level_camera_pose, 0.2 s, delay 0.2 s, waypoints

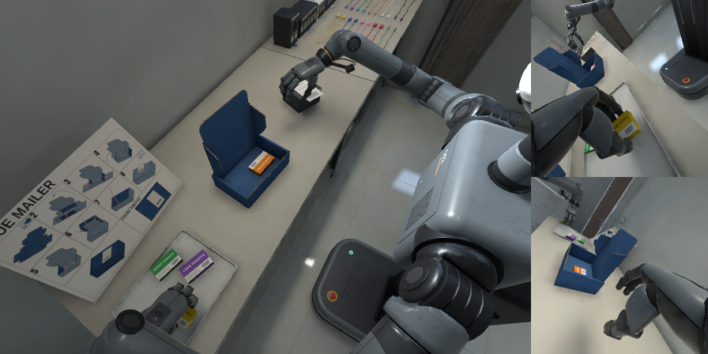R 87 609 741, -34 93 -16, -85 -37 -38, 62, tips 17 8 124, 27 86 125, 6 87 125, -16 86 121. L -230 700 64, -10 99 5, -49 0 -87, 40, tips 17 -17 124, 26 -73 125, 6 -73 124, -15 -72 121. Base. Camera 1565, -3 84 55, 100 4 0
R522652435466593484415463462062t500500500i500500500m500500500r500500500 L442675266490599505451500413040t500500500i500500500m500500500r500500500 B500500500

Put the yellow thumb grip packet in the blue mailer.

R522652435467593485415463463062m500499500 L450666286489599500487499401025t501484497i499509498m500504499r500502499
